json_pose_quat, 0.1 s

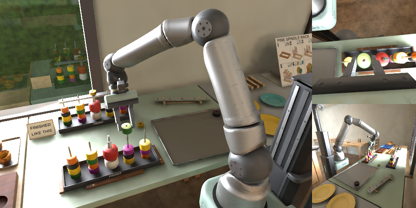R 308 -327 183, 0 50 -87, 100 0 0, 38. Base. Camera 467 358 718, -31 -79 -53, -93 36 1
{"arm": {"position": [0.308, -0.327, 0.183], "rotation": [0.183, -0.683, -0.683, -0.182], "gripper": 0.038}, "base": [0.000, 0.000, 0.000]}

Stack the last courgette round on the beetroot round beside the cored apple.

{"arm": {"position": [0.308, -0.327, 0.168], "gripper": 0.036}}
